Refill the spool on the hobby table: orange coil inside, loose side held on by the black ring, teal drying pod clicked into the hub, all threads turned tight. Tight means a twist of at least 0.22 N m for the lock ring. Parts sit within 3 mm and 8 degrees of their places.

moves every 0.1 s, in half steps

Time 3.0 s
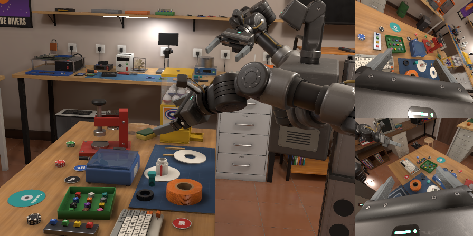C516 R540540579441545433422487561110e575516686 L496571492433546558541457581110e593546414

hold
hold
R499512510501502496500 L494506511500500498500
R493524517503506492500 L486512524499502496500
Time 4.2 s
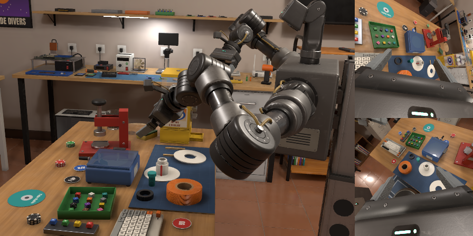C516 R533566600446570454437502578110e576525692 L482583521448561560537453580110e536566425

R481574562511524477500e503502505 L479532588486508482500e352522616
R480582570513526478500e510492503 L487538603481508479500e374470615
R477584571513528478500e508488499 L497540605477508478500e399436608
R480582570513530478500e505486495 L512542595475508480500e418418605
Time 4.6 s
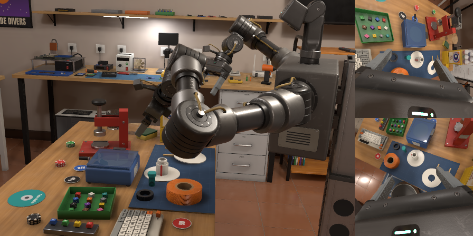C516 R529580612450580468450504587110e576525693 L479590538459573555535457583110e510565446

R480582570515530480500e497488492 L527546589473508480500e429414611
R480582570517532482500e492486487 L545550577469506479500e440410617
R479584572517532482500e484496484 L559550569466504481500e451410624
R480580570516532484500e481496479 L571550555464502485500e465408628
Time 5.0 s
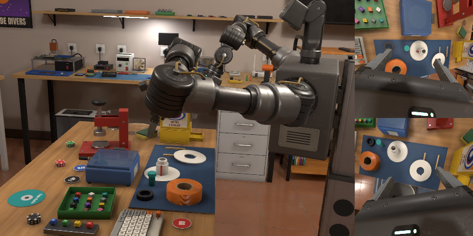C516 R525596625457589487470499595110e574525691 L487598554472587540534470589110e498549468

R482576566516530486500e481496479 L581548542463500489500e480404635
R487558551513524492500e483496481 L584544531463500492500e494402635
R491540535509516495500 L584538520466498497500e509406635
R495522518505508497500 L569528512472498498500e516422610
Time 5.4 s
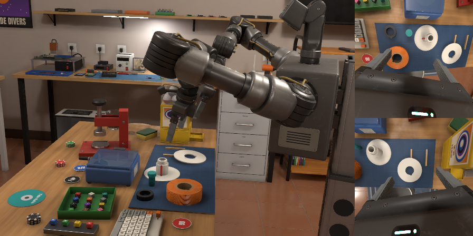C516 R521608637462593502487492599110e570526688 L504608561476596515532493595110e495532495

R499510508502504498500 L546518507482498499500e518446573
L524510502490498499500e511470536
Le506484511
L502504498
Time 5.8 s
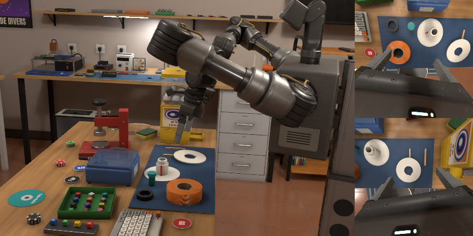C516 R521609637463593503488492599110e569527687 L509609562477597508531499595110e497525506

hold
R502502500
hold
hold
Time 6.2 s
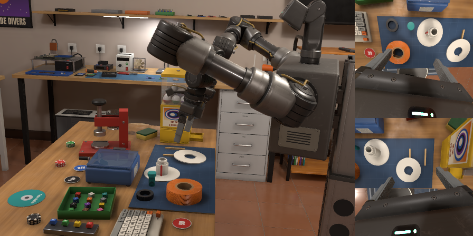C516 R521609637463593503488492599110e569526687 L509609562477597508531499595110e497525506

L500504498
hold
L500504500
hold
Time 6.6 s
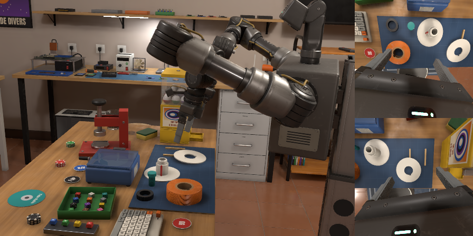C516 R521609637463593503488492599110e569526687 L509609562477597508531499595110e497526506

hold
L502508498500496500500
L505516495500490498500e508486503
L512528490501482496500e509482507
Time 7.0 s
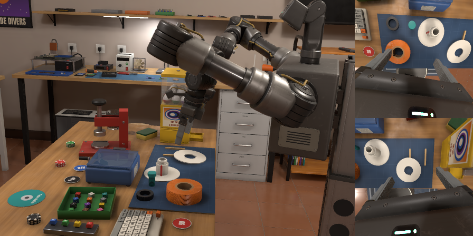C516 R521609637463593503488492599110e569527687 L509611561478597507526499596110e497525507

L516538486501474496500e510480516
L519548483501468496500e507486523
L521552481501464494500e508490527
L521554479501462494500e506494529
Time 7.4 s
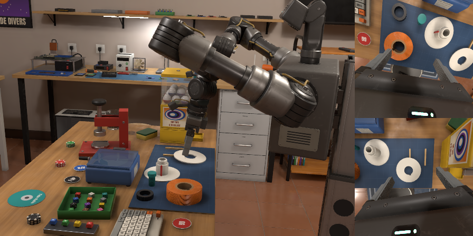C516 R521609637463593503488492599110e569526687 L513620558480598503505498600110e498524511

L521554479499462496500e500506530
L521554479499460496500e493520531
L521554479499462496500e492528529
L521556479500462498500
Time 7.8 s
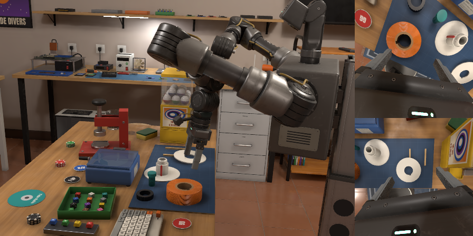C516 R521609637463593503488492599110e569526687 L517629554482598498481499598110e497528518

L521556479498462498500
L521550481498464498500
L518546485498468498500
L514536488500476500500
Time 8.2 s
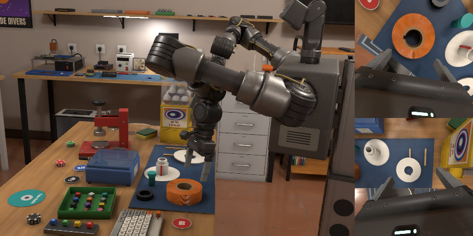C516 R521609637463593503488492599110e569526687 L521639550484599493457500590110e494537524

L507524491500484500500
hold
L502504498
hold
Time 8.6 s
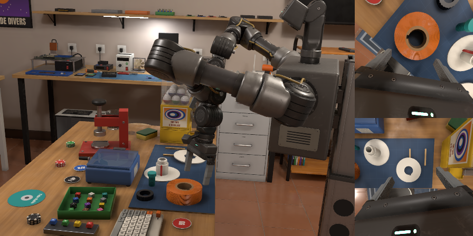C516 R521609637463593503488492599110e569526687 L522642549485599492451500587110e494539525

hold
hold
L500506500500500498500
L498512500503500492500
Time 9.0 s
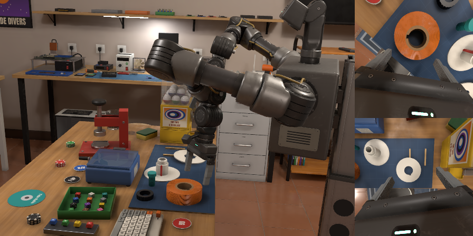C516 R521609637463593503488492599110e569526687 L522642549486599492451500587110e494540525

L498522500508500487500
L498528500511500481500
L498536498511500481500
L496540497508500485500
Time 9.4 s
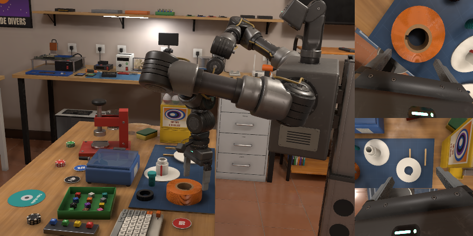C516 R521609637463593503488492599110e569526687 L521648549497600498451500587110e491546513

L496544497505500493500
L496544499
L498538498e496518497
L498530498
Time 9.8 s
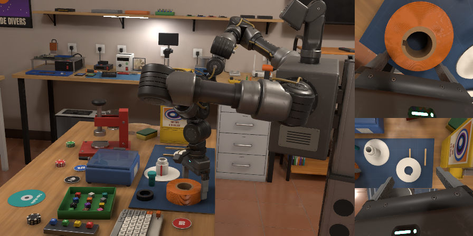C516 R521609637463593503488492599110e569526687 L521655549499600500451500587110e489554509

hold
L500508500
hold
L500502500500500500485
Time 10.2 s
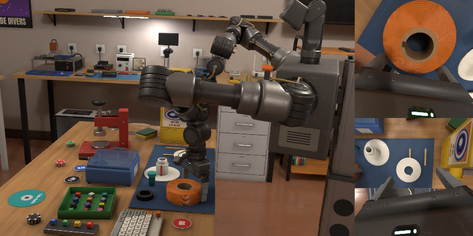C516 R521609637463593503488492599110e569526687 L521657549499600500451500587110e489556509

L500502500
hold
hold
hold
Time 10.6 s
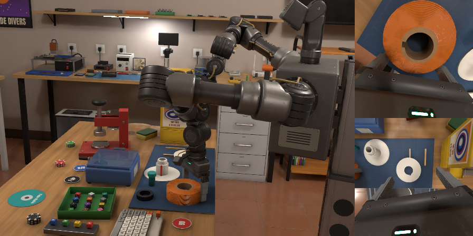C516 R521609637463593503488492599110e569526687 L521657549499600500451500587105e489556509

hold
hold
hold
hold
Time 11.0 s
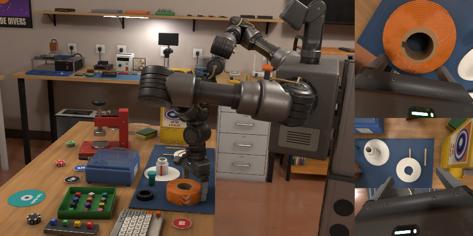C516 R521609637463593503488492599110e569526687 L521657549499600500451500587105e489556509

hold
R502506500498502500500 L500490500
R504512501498508500500 L500472500
R510520499494516499500 L500442498500504500500
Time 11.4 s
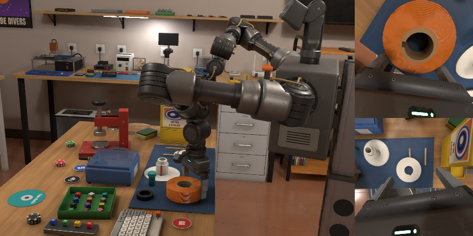C516 R522610637463593503490493599110e569527688 L521655549500600500451500587105e489554508

R516526500492524501500 L500420500500512500500
R520532501488530500500 L494412511500524500500
R522536501488532498500 L487420530500532500500
R522540503486534498500 L473450559498534500500e516442529
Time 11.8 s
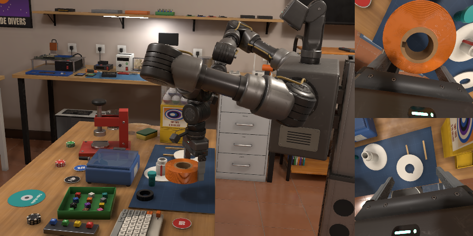C516 R526616637464593504511500599110e568531688 L519637552500600500466500594105e492540506

R522540503488534498500 L462482581498534500500e510470554
R520538503488532500500 L456500593500532500500e509490566
R518532503490528499500 L456502595502532502500e509498566
R512524500492520499500 L454502592502532502500e510496566
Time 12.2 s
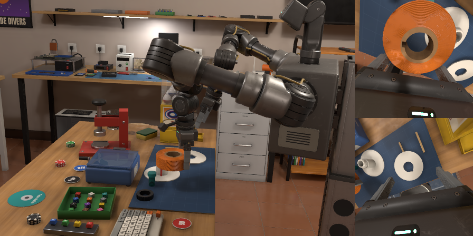C516 R529623638466594504532508594110e566535689 L510636570501600500488500599105e493538518

R508516499496514499500 L454502590502532502500e512498567
R504508499 L457504585502528502500e515498565
R502504500 L463506575502524502500e516500559
L474514551500516502500e510504542
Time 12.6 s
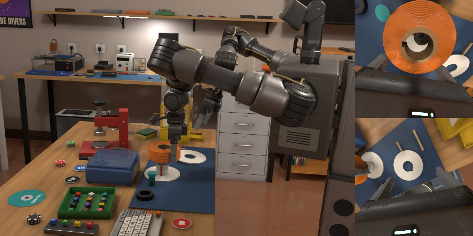C516 R530624638466594504536509593110e565536689 L502637586501600500507500600105e495539531

L486522524500508502500e505508523
L495518505
hold
hold
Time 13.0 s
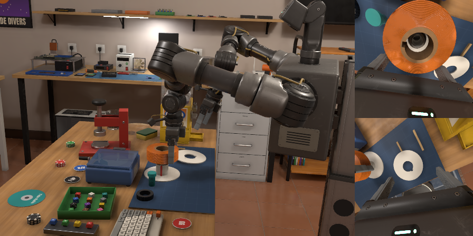C516 R530624638466594504536509593110e565536689 L501640587500600500509500600105e496542534

hold
hold
hold
hold
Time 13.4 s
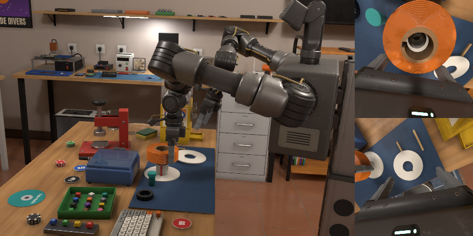C516 R530624638466594504536509593110e565536689 L501640587500600500509500600105e496541534

R502504498
hold
hold
hold
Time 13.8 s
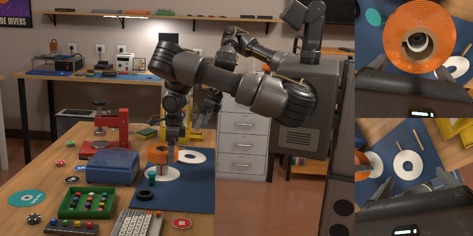C516 R530624637466594504536509593110e565536689 L501640587500600500509500600105e496541534

R500502500 L500510500502502502500
L500518498
L500526498
L500528500
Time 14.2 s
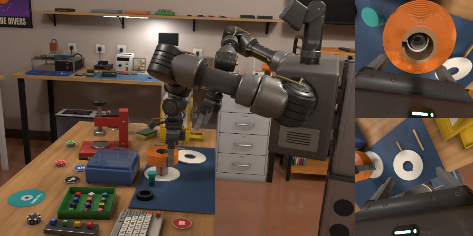C516 R530624637466594504536509593110e565536689 L501643587499600500510500600105e495544534

L500532500
L500538500
L500544500
L500546500
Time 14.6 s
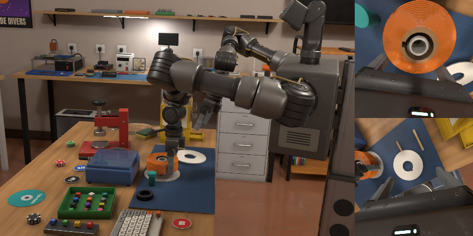C516 R530624638466594504536509593110e565536689 L501651587500600500510500600105e494549536

L500536500
L500526500
hold
hold
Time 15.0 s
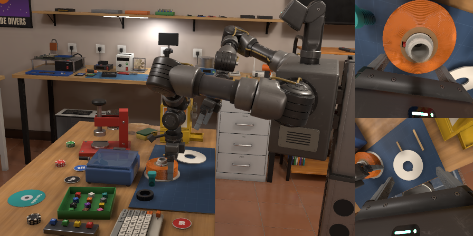C516 R530624638466594504536509593110e565536689 L501656587499600501510500600105e494554536

hold
R498504500500496500500 L500504500500500500510
R496506497502490498496 L500500500
R492510497507480497500 L502488500
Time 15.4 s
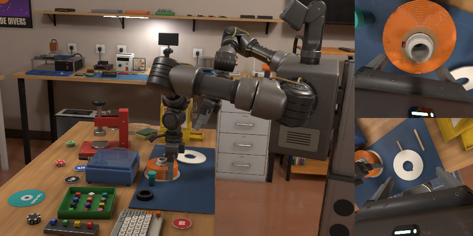C516 R530625637466594503532508595110e565537689 L501655587499600500510500600110e494554536

R491514495511470496493 L504472501
R487516494511464494500 L506444499500494500500e506446489
R487516492511460494497 L508424497500488500500e508434485
R487516492511460494500 L505420491500476500500e506432473
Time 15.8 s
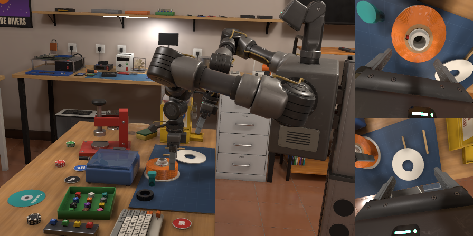C516 R527627636470595503507500600100e563539688 L502644587499600501505499600110e495546535

R489518492513460494496 L497434477500466498500e503448464
R485518492513460494500 L482460457500460498500
R483516491511460494497 L469484437500458500500
R485516492511460494500e492496489 L463498424500458500500
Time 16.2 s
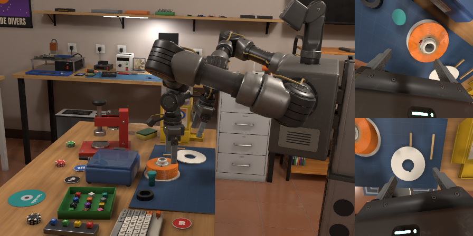C516 R524630635473596503480492598093e561541686 L499636578499600501478499597110e494540525

R487516492511460494497e490494486 L463502422500460500500
R487516494509460493500e492498489 L461502421498460498500
R487516494509460495497e492502489 L463502422498460498500
R487518494509460495500 L461500423500460500500
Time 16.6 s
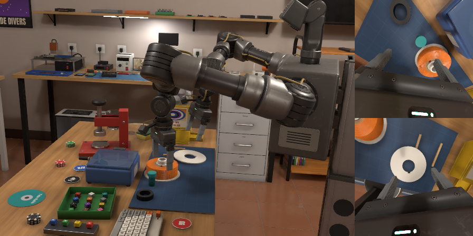C516 R522633633476597502454487588087e559542683 L491636562500600500452500588110e492540509

R487518492509460495496 L461500423500460500500
R485516492509460493500 L461500421500458500500
R485516494509460493497 L463504424498458500492
R487516494507460495500 L467514435498460500500e506502442
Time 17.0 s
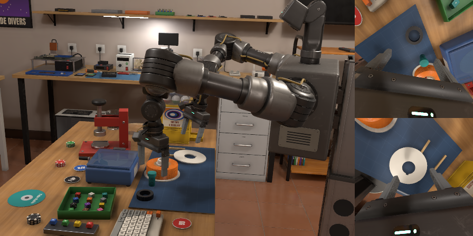C516 R519636632480598502433484573080e556544680 L484636549500600501431500573110e492542494

R487518494507460495497 L471526447500462500475e504510456
R487518494507460495500 L477542466500462500500e500520476
R487518494507458495497 L483554481500464500490
R487516492507458495500 L489550494498472500500
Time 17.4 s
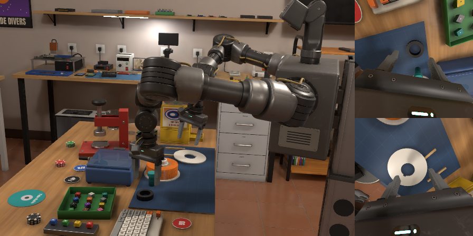C516 R516639631483598502415484551074e554546678 L480643541500600500415500553078e492547488

R487516494507458495496 L494536499500482502500
R487516494505460495500 L498518502
R487516494505460495497 L502508500500498500500
R487516492505458495500
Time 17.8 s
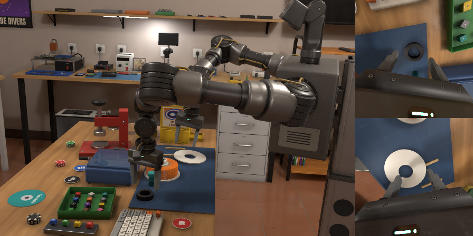C516 R513642629486599501403486521067e552547675 L479647541500600500411500546078e491550489

R485518492505458495497
R485518494505458495500e488492474
R487518494505460495497
R487514494505460495500
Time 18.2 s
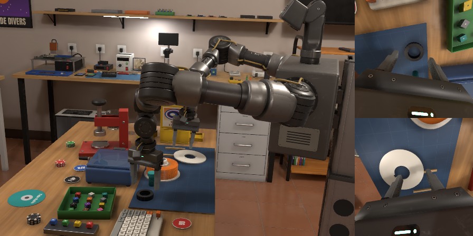C516 R511645628490599501401490493061e549547671 L479647541500600500411500546078e491550489

R489514494503464496500
R491512495503472496500
R494510497500482498500
hold
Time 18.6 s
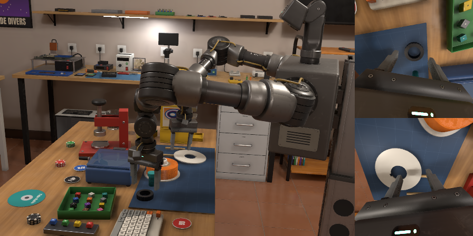C516 R509647627492600501403492476061e548548668 L479647541500600500411500546078e491550489

R500502500500498500500
hold
hold
hold
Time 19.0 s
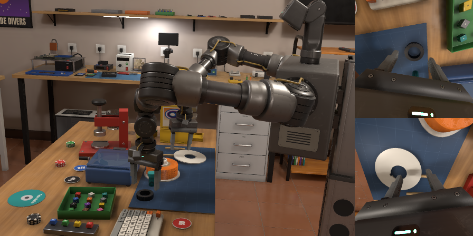C516 R509647627492600501403492475061e548548668 L479647541500600500411500546078e491550489

R500512500 L500512500
R500524500500498500500 L500522500
R500536498 L500538500
R498540498502498500500 L498544502
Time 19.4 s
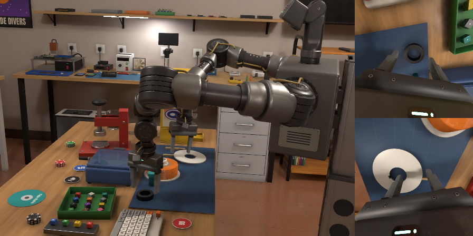C516 R509651627492600501404492474061e547550667 L479652541500600500411500546078e491553490

R498534500 L500540500
R500524500 L500528500
R500512502 L500514500
hold
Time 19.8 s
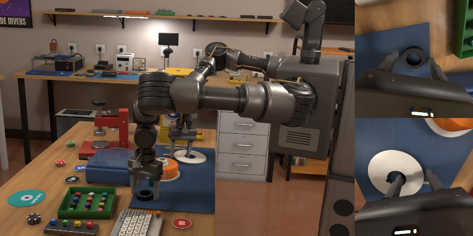C516 R509655627492600502404493474061e546554666 L479657541500600500411500546078e490557491

L500502500
R500502500500500500474
hold
hold
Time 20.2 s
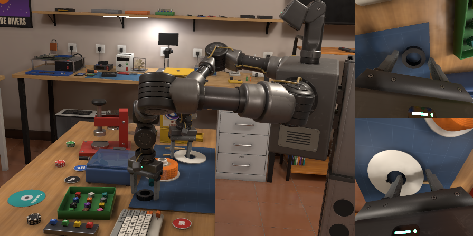C516 R509655627492600502404493474052e546554666 L479657541500600500411500546078e490557491

hold
hold
hold
L500502500500500500469
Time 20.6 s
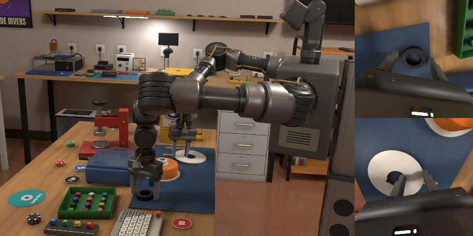C516 R509655627492600502404493474045e546554666 L479657541500600500411500546078e490557491

hold
hold
hold
hold
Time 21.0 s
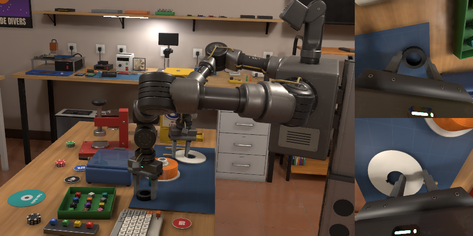C516 R509655627492600502404493474045e546554666 L479657541500600500411500546057e490557491

hold
hold
hold
hold
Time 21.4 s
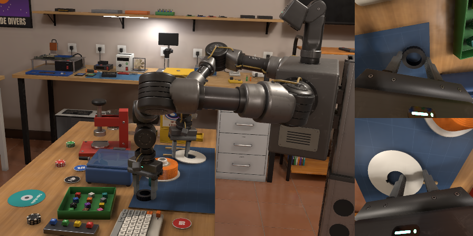C516 R509655627492600502404493474045e546554666 L479657541500600500411500546057e490557491

hold
R500488500 L500488500
R500470500500502500500 L500476500502498500500
R500448502500508500500 L500464500502488500500
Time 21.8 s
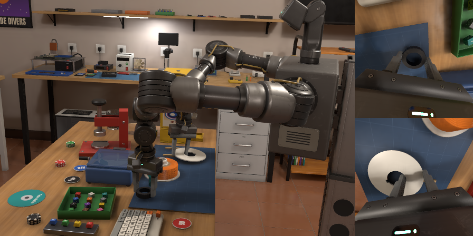C516 R508652627492600502404493475045e546552666 L479654541500600500411500545057e491555490

R499434506500518500500 L502464500500478500500
R499438510498528500500 L500468500500468500500e505472495
R498448516498536498500 L500478500498462500500e504474501
R498460514498540498500 L500484500500460500500
